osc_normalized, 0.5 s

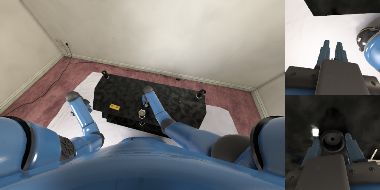R 525 -47 465, 0 0 -100, 1 -100 0, 56. L 410 450 563, 0 0 -100, -47 -88 0, 16. Base. Head 0 58. Camera 99 0 1318, 52 0 -85, 0 -100 0

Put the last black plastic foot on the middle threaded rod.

[-0.032, 0.019, 0.217, 0.000, 0.000, 0.000, -0.07, 0.000, 0.000, 0.000, 0.000, 0.000, 0.000, 0.66, 0.000, 0.000, 0.000, 0.000, 0.000]
